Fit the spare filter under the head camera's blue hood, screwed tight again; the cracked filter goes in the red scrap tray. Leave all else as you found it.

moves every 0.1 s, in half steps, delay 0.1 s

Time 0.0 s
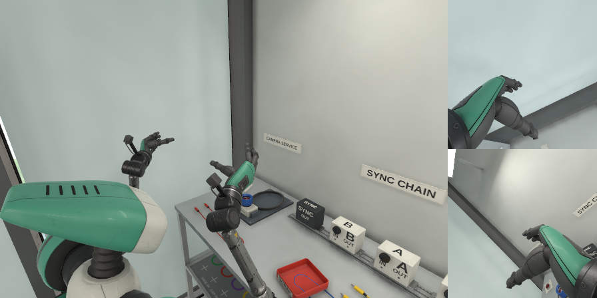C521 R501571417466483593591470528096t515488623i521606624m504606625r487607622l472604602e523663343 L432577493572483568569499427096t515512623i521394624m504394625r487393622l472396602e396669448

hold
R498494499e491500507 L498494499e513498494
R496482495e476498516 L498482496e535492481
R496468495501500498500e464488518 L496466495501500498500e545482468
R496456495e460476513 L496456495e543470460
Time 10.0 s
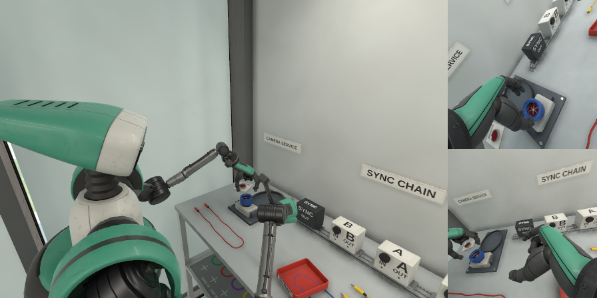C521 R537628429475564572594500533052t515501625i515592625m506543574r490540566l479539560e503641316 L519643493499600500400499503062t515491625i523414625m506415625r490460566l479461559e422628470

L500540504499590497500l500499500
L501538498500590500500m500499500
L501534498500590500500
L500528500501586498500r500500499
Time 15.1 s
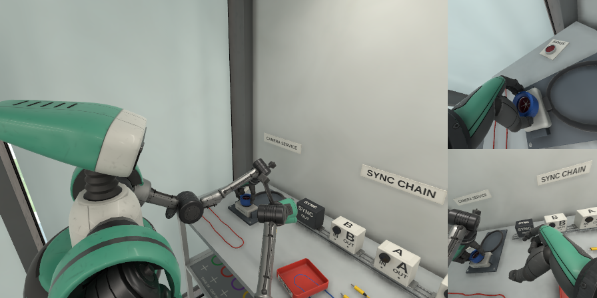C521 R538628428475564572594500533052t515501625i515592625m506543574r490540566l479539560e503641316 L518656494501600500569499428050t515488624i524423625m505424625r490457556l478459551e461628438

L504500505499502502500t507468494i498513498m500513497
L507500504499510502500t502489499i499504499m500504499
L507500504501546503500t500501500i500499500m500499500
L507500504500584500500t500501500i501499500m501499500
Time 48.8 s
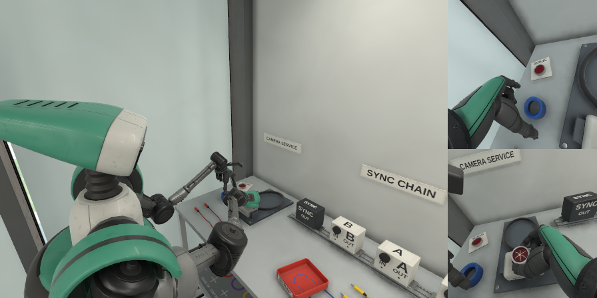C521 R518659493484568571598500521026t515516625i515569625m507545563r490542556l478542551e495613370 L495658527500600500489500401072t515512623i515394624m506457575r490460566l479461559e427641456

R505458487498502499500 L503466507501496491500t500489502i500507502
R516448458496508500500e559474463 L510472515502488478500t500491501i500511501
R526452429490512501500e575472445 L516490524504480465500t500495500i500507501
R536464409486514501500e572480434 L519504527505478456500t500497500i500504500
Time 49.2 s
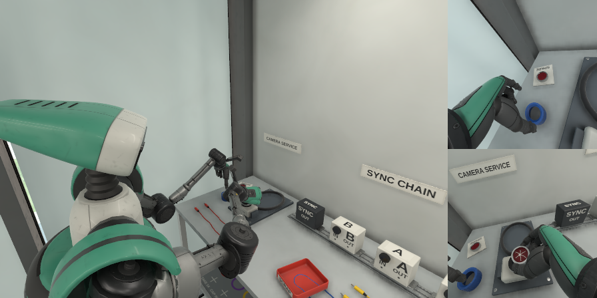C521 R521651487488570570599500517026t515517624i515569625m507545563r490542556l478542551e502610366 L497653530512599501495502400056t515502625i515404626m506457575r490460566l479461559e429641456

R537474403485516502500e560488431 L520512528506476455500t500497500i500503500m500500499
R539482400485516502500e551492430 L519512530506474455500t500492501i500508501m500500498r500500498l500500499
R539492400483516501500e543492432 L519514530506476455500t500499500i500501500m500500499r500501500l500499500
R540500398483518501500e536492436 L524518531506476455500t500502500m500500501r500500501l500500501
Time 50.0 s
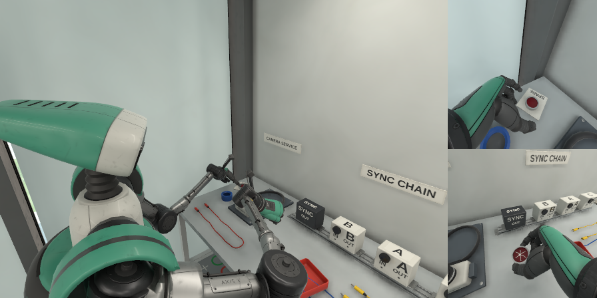C521 R538648443502585553600503491026t515517624i515569625m507545563r490542556l478542551e522607337 L510661545565573522531500405052t515499625i515408626m506456574r490460566l479461560e431646446

R542514399483518501500 L522532522
R540514398483520501500e513492440 L509514512
R539516400483520501500e511490443
R539520404483516501500e506494443 L500498500
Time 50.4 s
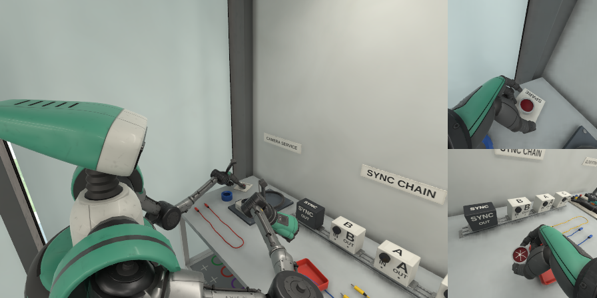C521 R547651421509590542597502476026t515517624i515569625m507545563r490542556l478542551e525607323 L514666549569568524534500406052t515499625i515408626m506456574r490460566l479461560e435643448

R535532411485514502500e502502445
R530544427490510501500e498508452
R524552444495506501500e494512459
R515546463e494512471
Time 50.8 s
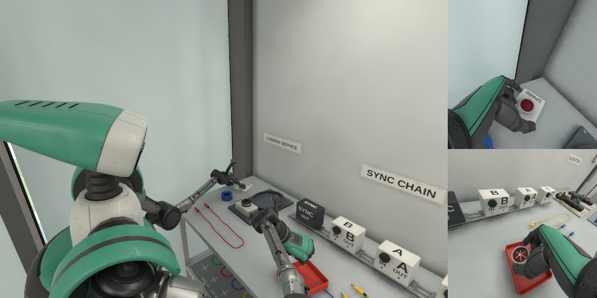C521 R555659403511594533595500468026t515517624i515569625m507545563r490542556l478542551e526607311 L514666549569569524534500406052t515499625i515408626m506456574r490460566l479461560e435643448

R510538476e495510481
R504522489
hold
hold
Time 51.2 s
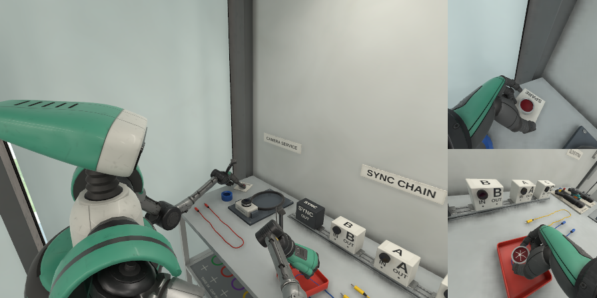C521 R556665399511594532595501467026t515517624i515569625m507545563r490542556l478542551e525609307 L514666549569569525534500406052t515499625i515408626m506456574r490460566l479461560e435643448

hold
L500500500t500496500i500505500
L502502504t500491500i500510500
L503504507t500490500i500510500
L505506508t500498500i500502500m500500499r500500499l500500499
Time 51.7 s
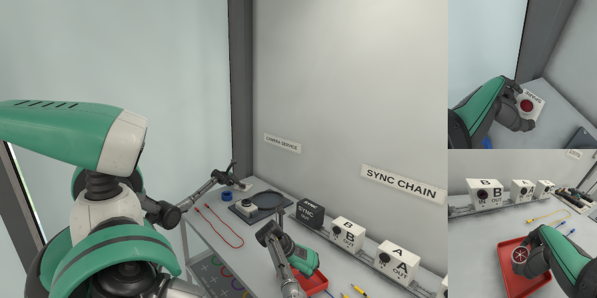C521 R556665399511594532595500467026t515517624i515569625m507545563r490542556l478542551e525609307 L514666550569569525534500406042t515493625i516415626m506456574r490460566l479461560e436643448

L505506508t500493500i500507500m500500497r500500498l500500498
L504506505t500498500i500502500m501500500r499500500l501500500
L504504505m500500501r500500501
L504504505l500500501
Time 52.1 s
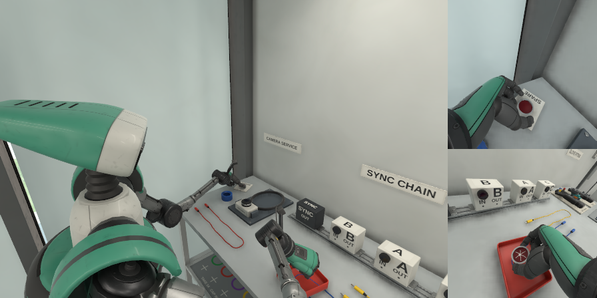C521 R556665399511594532595500467026t515517624i515569625m507545563r490542556l478542551e525609307 L515668551569569524534500406034t515488625i516420626m507457573r490460566l479461559e437642449

L504504505
L502508504
L502508504t500499500
L503508502
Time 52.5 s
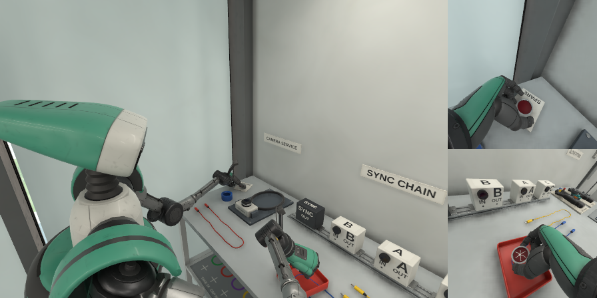C521 R556665399511594532595500467026t515517624i515569625m507545563r490542556l478542551e525609307 L516669552568569524534500406036t515488625i515419626m506456574r490460566l478461560e437641450

L502506501
L500506500
L500506500
L500506500
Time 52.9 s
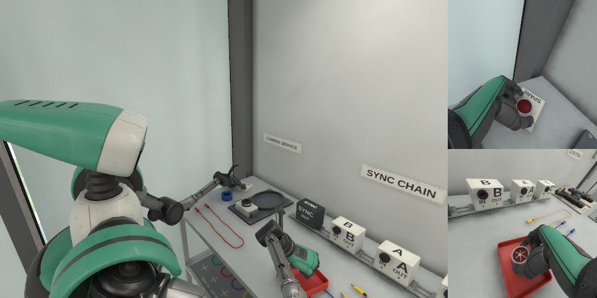C521 R556665399511594532595500467026t515517624i515569625m507545563r490542556l478542551e525609307 L517671552569569525534500406035t515488625i515419626m506456574r490460566l478461560e438640450

L500504500
L498504499
L498506499
L500508500i499499500
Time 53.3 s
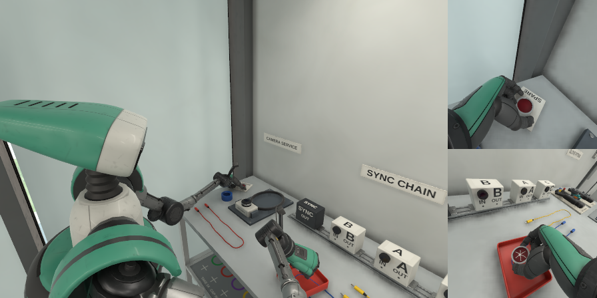C521 R556665399511594532595500467026t515517624i515569625m507545563r490542556l478542551e525609307 L517672552569568525534500406035t516488625i516419626m506456574r490460566l478461560e438640450

L500500500t499500499
Lt498500499
hold
L500500500i499499499
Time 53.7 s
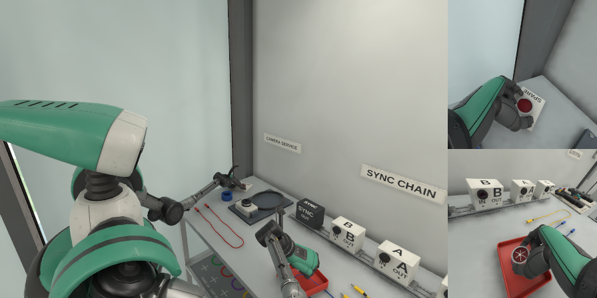C521 R556665399511594532595500467026t515517624i515569625m507545563r490542556l478542551e525609307 L517672552569568525534500406035t515488624i515419626m506456574r490460566l478461560e438640450

hold
Lt500500501
hold
hold
L500498500t500501500
Li500500501
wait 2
R500502500 Li501501500
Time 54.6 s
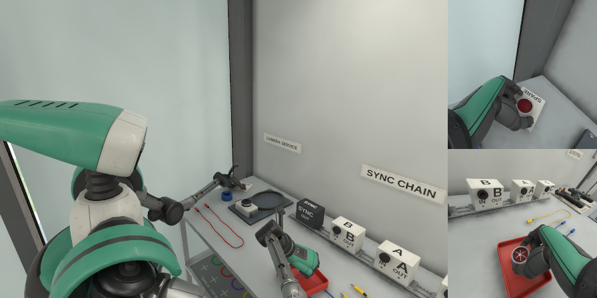C521 R556665399511594532595500467026t515517624i515569625m507545563r490542556l478542551e525609307 L517672552568569525534500406036t515488625i514418626m506456574r490460566l478461560e438640450

R498516499t501518497i502484496r500501500 Lt500495500i501505500
R496530500t501519497i502483496 L500500500501498498500
R496532500t501519496 Li500505500
R497530498 Lt500496500i500505500
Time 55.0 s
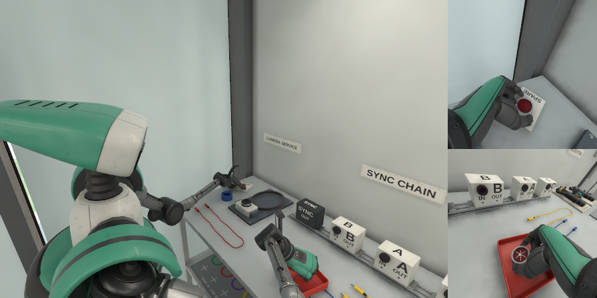C521 R556669399511594532595500467025t515517625i515570625m507545563r490543556l478542551e524610307 L517672552569568525534500406030t515484625i515423626m506456574r490460566l478461560e438640450

R498522499 Lt500496500i500506500
R500516500 Lt500496500i500506500
Ri503481495 Lt500497499i500504499
Lt501490498i501509498m500500498r500500498l501500498
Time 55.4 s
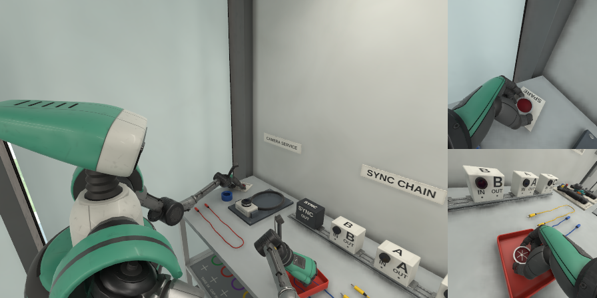C521 R556674399511594532595500467024t514518624i515570626m507545563r490543556l478542551e524613308 L517672552569568525535500406026t515483625i515427626m506456574r490460566l478461560e438640450

Lt501484497i502515496m500500497r500500497
Lt501482497i502517496m500500497r500500497l501500497
R500500500 Lt501482497i502517496m500500497r500500497
Lm500500497r500500497l501500497
Lt501482496m500500497r500500497
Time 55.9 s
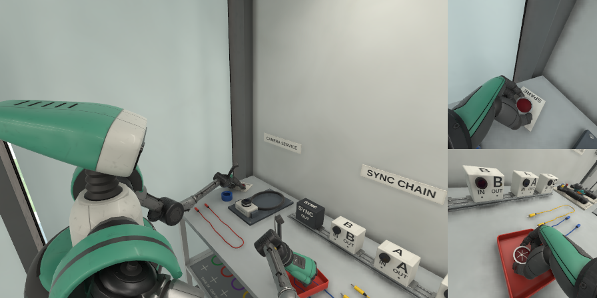C521 R556674399511594532595501467024t515518624i515570626m507545563r490543556l478542551e524613308 L517672552569568525535500406024t515481624i516428625m506456570r490460563l479461557e438640450

Lm500500497r500500497l500500498
Rt501514498i502485496 L500498500m500500497r500500497l500500498
R500502500t501506500i501494499 L500482500
R501504498t500499500i500501500 L501462498m500500497r500499498l500499498
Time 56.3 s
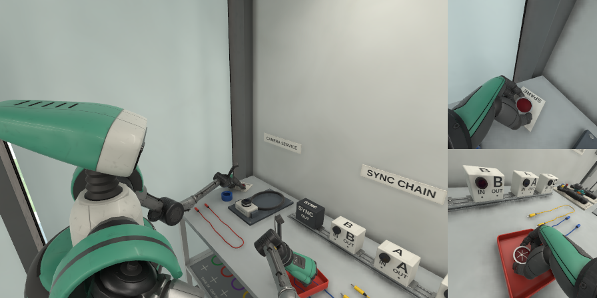C521 R556674399511594532595501467024t514518624i515570626m507545563r490543556l478542551e524613308 L517671552569568525535500406024t515481624i516428625m506456566r491460559l479461553e438640450

Rt500499500 L499446490500502500500
Rt500498500i500501500 L493436480500504500500
R498488499t500498500i500502500 L487444452500508500500t502483497m500499499r499499499l500499499e469528481
R498466499t499495500i500505500m500500501 L479460422500512500500e441542474
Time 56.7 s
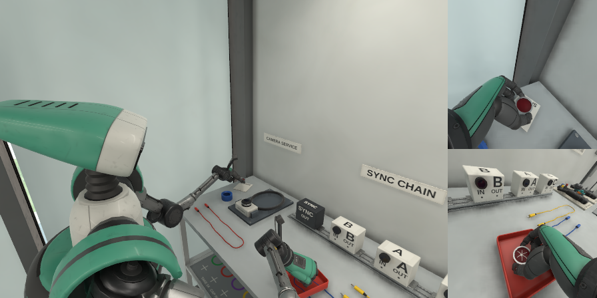C521 R556673399510594532595501467027t515516624i515572626m507545563r490543556l478542551e524613307 L516659549569568524533500406024t515481624i516428625m506456564r491459557l479460552e437642449

R497442493504500498500t500491500i500512500m500499505r500498504l500498504 L476468404500516500500e435544465
R493428484509500496500t500491500i500512500m500500506r500499503l500499503 L475470398498516499500i501517496r500498499l500499500e432538466
R488434469520500493500t501496500m500500506r500498507l501498504 L476472397498516499500e429530474
R485446456532500489500m500500505l501498503 L476474397500516500500e436526471
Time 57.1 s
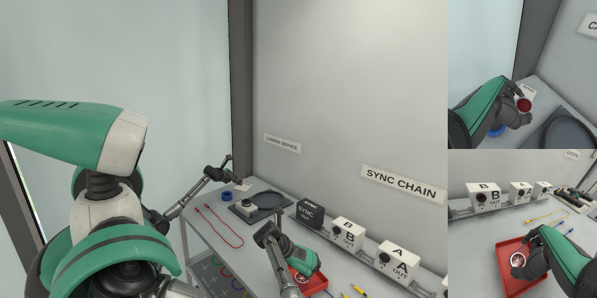C521 R555661397513592537595500467042t515507624i515584626m507545568r490541559l478540554e524609304 L511652528572568517523500403024t515481624i515428625m506455563r490458556l478458551e424650442

R483456448536500487500t500501500m500499504r500499505l501498503 L476474397500516500500e445522463
R482460445536500487500m500499503l500500502 L475474398500516500500e444516469
R483460448535500488500r500500502 L477484407500514500500e437508481
R484464453532498489500m500500501l500501501 L477498414497512501500e441506481
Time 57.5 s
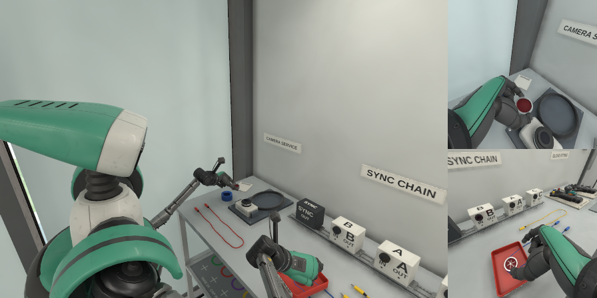C521 R551651386521578560594500467042t515508624i515585626m507544573r490540565l479538558e519606284 L505647506573568510512501401024t516481624i515428625m506455563r490457556l478458551e411655435

R487472464527498490500l500500501 L483508431e457506474
R489482475517500494500 L488512453
R496490488509500496500 L496510476500502500500
L500504493
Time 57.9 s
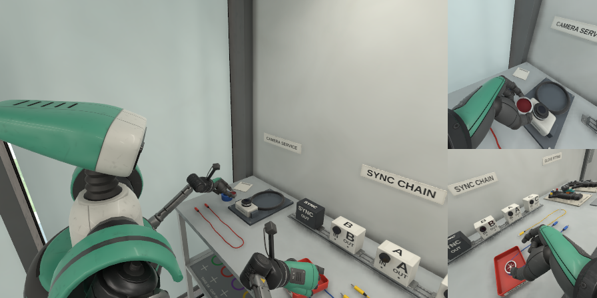C521 R549644380525565572595500468042t515508624i515585626m507544574r490540566l478539559e512603270 L502648493573568506508500400024t516481624i515428625m506455563r490457556l478458551e402657430

L500502500
hold
L500500500
L513504501
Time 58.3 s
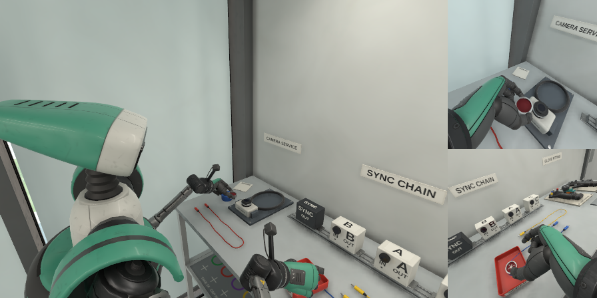C521 R549644380525564572595500468042t515508624i515585626m507544574r490540566l478539559e511602269 L502649493573568506508500400024t516481624i515428625m506455563r490457556l478458551e401657429

L531508502e519498516
L547514503e527496521
L556516503e531494526
L555516502t500482496e533494522
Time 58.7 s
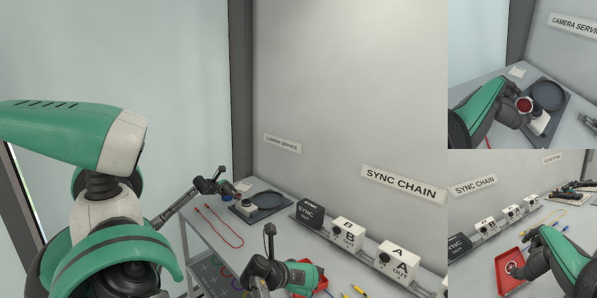C521 R549644380525564572595500468042t515508624i515585626m507544574r490540566l478539559e511602269 L510651493573568505508500400024t516481624i515428625m506455563r490457556l478458551e405656431

L547518503
L531518502
L513518501
L503518499
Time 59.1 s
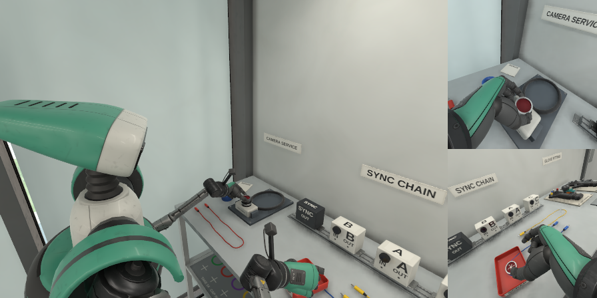C521 R549644380525564572595500468042t515508624i515585626m507544574r490540566l478539559e511602269 L518655494573568506508500400024t514481624i515428625m506455563r490457556l478458551e411655434

L498516499
L498510499
hold
hold
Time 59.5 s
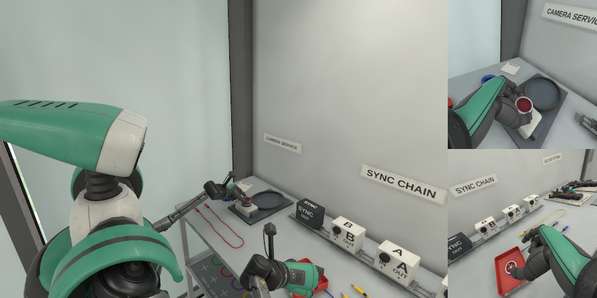C521 R549644380525564572595500468042t515508624i515585626m507544574r490540566l478539559e511602269 L518657494573568506508500400024t515480624i515428625m506455563r490457556l478458551e411656433

L500500500500500500500
hold
hold
hold
L500500500
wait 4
Lt500490498i501510498
L500504500t500499500i500501500
L500506500t500501500i500499500
L500506500499500502500t500501500i500499500
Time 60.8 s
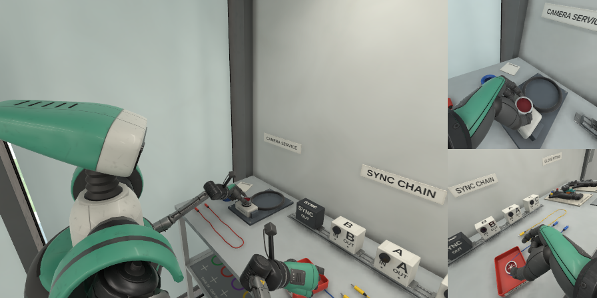C521 R549644380525564572595500468042t515508624i515585626m507544574r490540566l478539559e511602269 L518657494573568506508500400026t515482624i515427625m506455563r490457556l478458551e411656433

Lt500502500i500498500
Lt500502500i500498500
L499498502t500507500i500492500m500501504r500502502l500501501
Lt500512500i500487500m500500506r500502506l501502505
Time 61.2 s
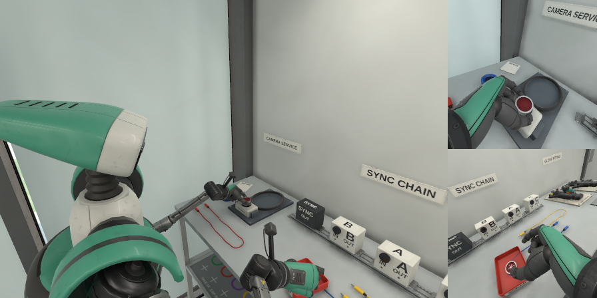C521 R549644380525564572595500468042t515508624i515585626m507544574r490540566l478539559e511602269 L518658494573568506508500400030t515484624i515424625m506455563r490457556l478458551e411656433

L500498500t500514500i500485500m500500506r500500505l500501503
Lm500500506r500500503l501501505
Lm500501505r500500502l501501504
Lr500500502
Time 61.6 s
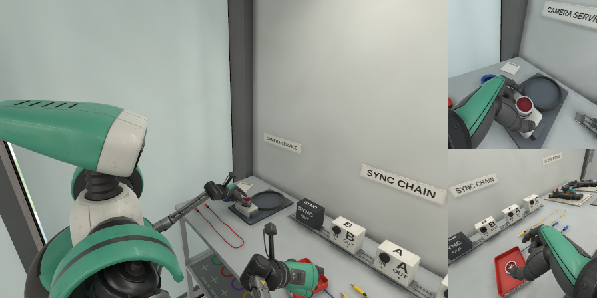C521 R549644380525564572595500468042t515508624i515585626m507544574r490540566l478539559e511602269 L518658494573568506508500400051t515498624i515408625m506456571r490459562l479460557e411656433

Lm500500502r500500502l500500502
Lr500500502l500500501
L497490501r500500502
L494472499
L488458509501502505500r500501501
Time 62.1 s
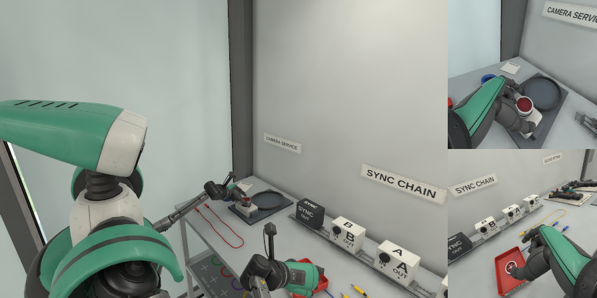C521 R549644380525564572595500468042t515508624i515585626m507544574r490540566l478539559e511602269 L518657494573568506508500400053t515499624i515408625m506456574r490459565l479461559e411656433

L477456526503510518500r500501501
L472468544503516530500
L468486558504520540500
L465502565505524545500
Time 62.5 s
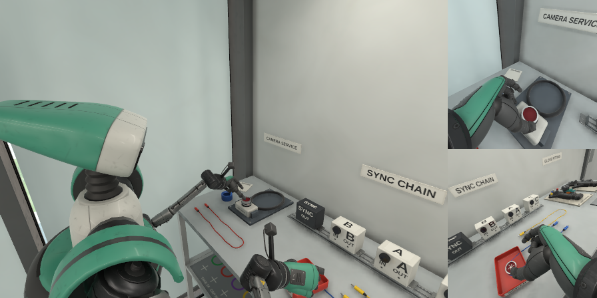C521 R549644380525564572595500468042t515508624i515585626m507544574r490540566l478539559e511602269 L513649499564576503501502400053t515499624i515408625m506456574r490460566l479461559e412653442

L466504568507524546500e498454578
L467504567507524546500
L465506565507524546500
L466512564507524546500
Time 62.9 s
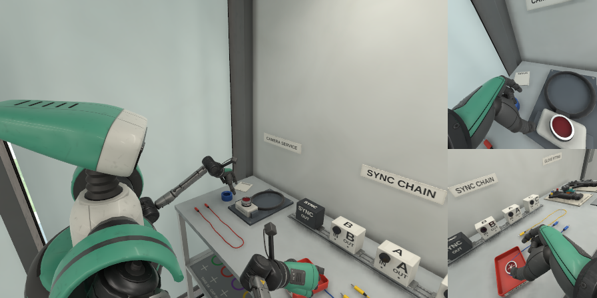C521 R549644380525564572595500468042t515508624i515585626m507544574r490540566l478539559e511602269 L505651513535594498482504402053t515499624i515408625m506456574r490460566l479461559e412643458

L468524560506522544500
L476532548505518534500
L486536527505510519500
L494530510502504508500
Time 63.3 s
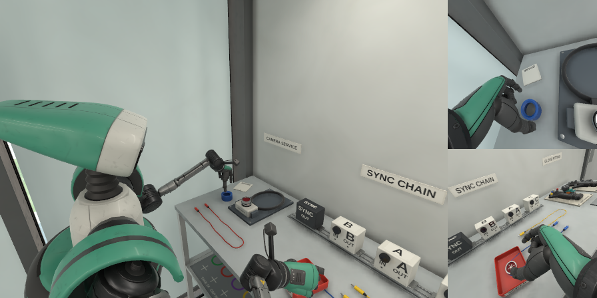C521 R549644380525564572595500468042t515508624i515585626m507544574r490540566l478539559e511602269 L497656526504600499466500406053t515499624i515408625m506456574r490460566l479461559e414635467

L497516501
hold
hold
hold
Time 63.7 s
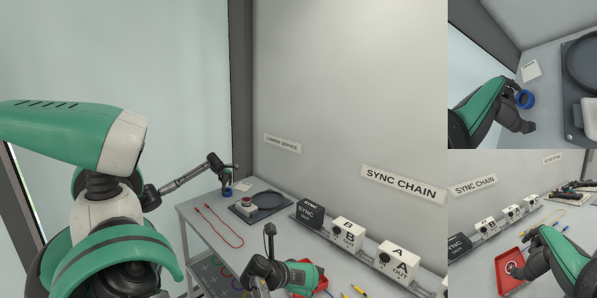C521 R549644380525564572595500468042t515508624i515585626m507544574r490540566l478539559e511602269 L496660527500600500464500407053t515499624i515408625m506456574r490460566l479461559e413635467

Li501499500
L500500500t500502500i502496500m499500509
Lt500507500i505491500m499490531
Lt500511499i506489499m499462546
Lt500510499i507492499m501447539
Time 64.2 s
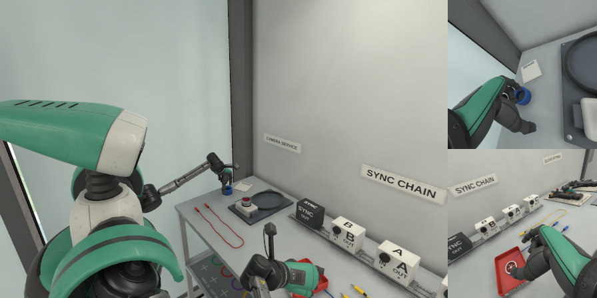C521 R549644380525564572595500468042t515508624i515585626m507544574r490540566l478539559e511602269 L496660527500600500464500407058t515502624i517402626m505456588r490460566l479461559e413635467

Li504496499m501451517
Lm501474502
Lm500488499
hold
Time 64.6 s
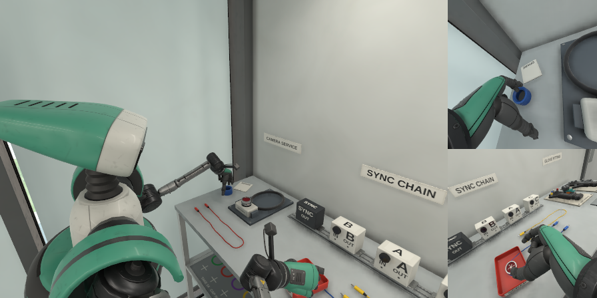C521 R549644380525564572595500468042t515508624i515585626m507544574r490540566l478539559e511602269 L496660527500600500464500407096t515512623i523395625m506398626r490460566l479461559e413635467

hold
hold
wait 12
L500502516t500493502i500502501m500502500
L500508535t500487502i500508501m500508500
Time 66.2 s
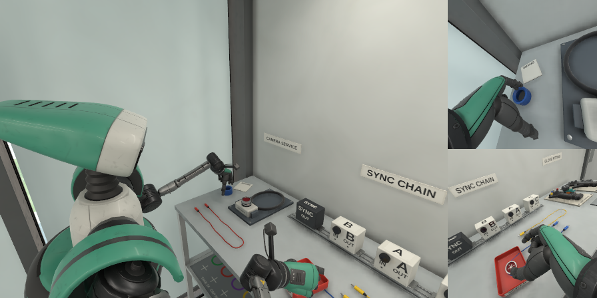C521 R549644380525564572595500468042t515508624i515585626m507544574r490540566l478539559e511602269 L496660527500600500464500407096t515512623i523396625m506394626r490460566l479461559e413635467

L499512556t500486501i500511500m500511500
L499518564t500496500i500510500m500511500
L497528552t500498500i500502500m500505500
L499538529t500498500i500502500m500504500
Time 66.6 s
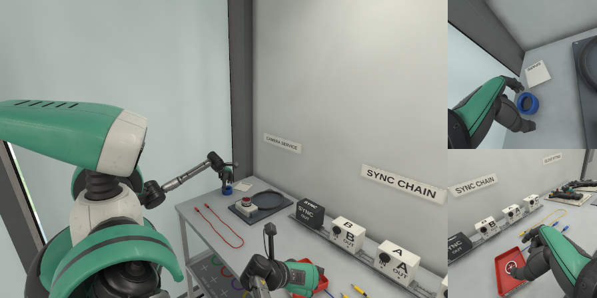C521 R549644380525564572595500468042t515508624i515585626m507544574r490540566l478539559e511602269 L496663539500600500464500407077t515500625i523408626m506406625r490460566l479461559e417632469

L500538512t500495500m500501500
L501532503t500500499i500500499m501502500
L498518499t500498500i501500500m500502500
L498506499t500501500m500501500
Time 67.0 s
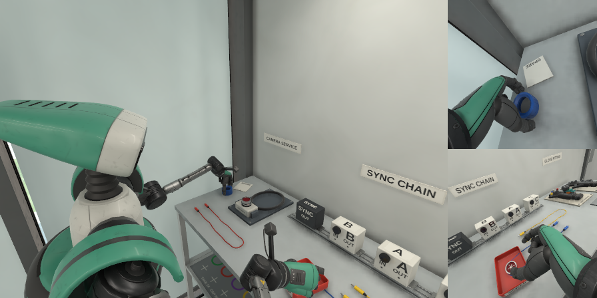C521 R549644380525564572595500468042t515508624i515585626m507544574r490540566l478539559e511602269 L496671542500600500464500407073t515497624i523409625m506408626r490460566l479461559e419632468

Li500501500
hold
Lt500498500i500502500m500503500
Lt500492500i500507500m500508500
Lt500489500i500512500m500512500
Lt500498500i500501500m500502500
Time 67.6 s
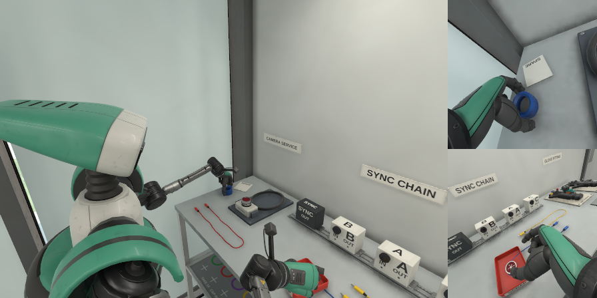C521 R549644380525564572595500468042t515508624i515585626m507544574r490540566l478539559e511602269 L496671542500600500464500407067t515494625i524412625m506413626r490460566l479461559e418633468

Lt500491499i500504500m500505499r500500499l500500499
Lt501477497i499511499m500511498r500500497l500500498
Lt502464491i498519497m500518495l501500497
Lt503465491i498518497m500517495r500500497
